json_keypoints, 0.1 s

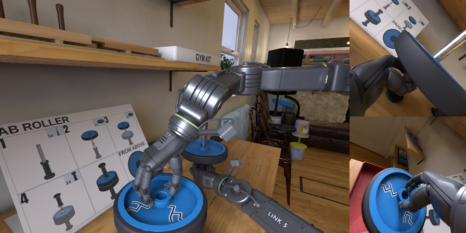R 564 129 989, -1 -1 -100, 80 60 -1, 31, tips 13 17 104, 21 61 105, 6 61 105, -8 35 48, -18 34 43. L 497 -202 881, 11 -99 -9, -99 -12 7, 25, tips 13 -20 104, 21 -56 105, 6 -58 105, -9 -36 47, -18 -35 43. Base. Camera 487 410 1208, 18 -96 -23, -98 -19 2
{"right": {"points": [564.8, 130.0, 1109.2, 543.2, 113.4, 989.6, 584.0, 144.4, 988.9], "thumb": [12.6, 16.8, 104.4], "index": [20.8, 60.6, 105.0], "middle": [5.6, 60.6, 104.7], "ring": [-8.3, 34.7, 47.6], "little": [-18.2, 34.4, 43.3]}, "left": {"points": [484.1, -82.8, 892.3, 475.1, -204.2, 882.7, 519.4, -198.9, 879.4], "thumb": [13.3, -19.6, 104.1], "index": [20.8, -56.1, 105.3], "middle": [6.5, -57.9, 105.1], "ring": [-8.9, -35.9, 47.1], "little": [-18.5, -35.5, 42.7]}, "base": [0.0, 0.0, 0.000]}

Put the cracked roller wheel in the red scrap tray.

{"right": {"points": [570.4, 163.3, 1057.5, 556.0, 151.3, 937.6, 584.2, 174.3, 937.4], "thumb": [15.6, 37.8, 98.4], "index": [19.1, 49.1, 102.1], "middle": [5.4, 51.1, 101.8], "ring": [-8.4, 34.8, 47.3], "little": [-18.2, 35.4, 42.3]}, "left": {"points": [483.9, -82.0, 890.8, 482.4, -202.5, 880.3, 512.1, -198.9, 878.1], "thumb": [15.0, -51.6, 91.0], "index": [17.7, -38.0, 98.4], "middle": [5.1, -43.0, 99.2], "ring": [-9.1, -36.2, 47.0], "little": [-18.2, -35.5, 42.6]}, "base": [0.0, 0.1, 0.000]}
